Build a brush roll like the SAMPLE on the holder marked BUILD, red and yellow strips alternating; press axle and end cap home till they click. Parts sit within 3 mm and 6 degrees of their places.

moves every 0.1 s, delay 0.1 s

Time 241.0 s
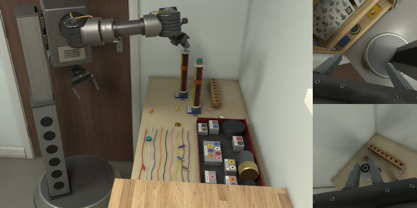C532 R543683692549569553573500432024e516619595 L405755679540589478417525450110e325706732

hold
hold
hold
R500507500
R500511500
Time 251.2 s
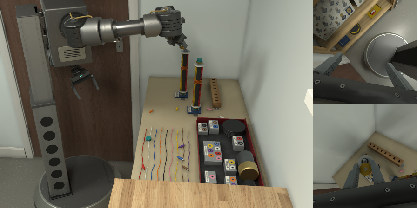C532 R539681687549569553573500432028e516617591 L405755679540589478417525450110e325706732

hold
hold
R509501508
R516502516e500500516
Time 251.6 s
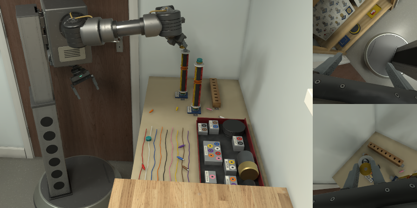C532 R540681688549569553573500432028e516617592 L405755679540589479417525450110e325706732

R514503516e500500516
R507503509e500501508
R501503502
R500504499
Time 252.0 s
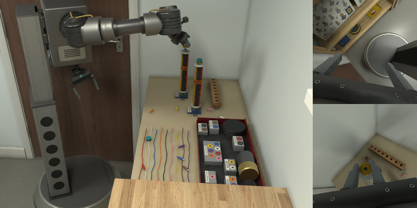C532 R544682693549570553573500432028e515617595 L405755680540589478417525450110e325705733

R500505499
R500506500
R500504501
hold
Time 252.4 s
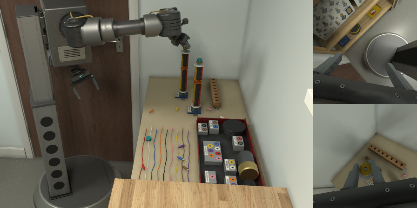C532 R544684692549569553573500432028e516619595 L405755680540589478417525450110e325705733

hold
hold
R500504499
R500508500
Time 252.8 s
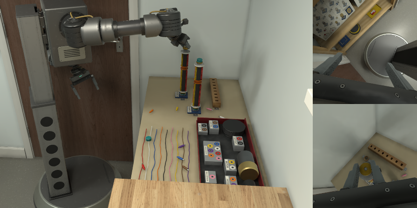C532 R544684692549569553573500432028e516619595 L405755679540589478417525450110e325705733

R500507500
hold
hold
hold
hold
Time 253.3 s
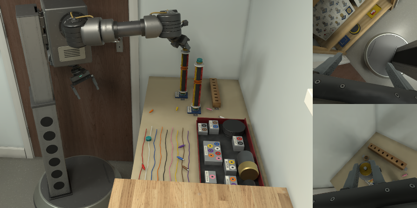C532 R544686692549569553573500432028e516620595 L405755679540589478417525450110e325705733

R500501500500500500516
hold
hold
hold
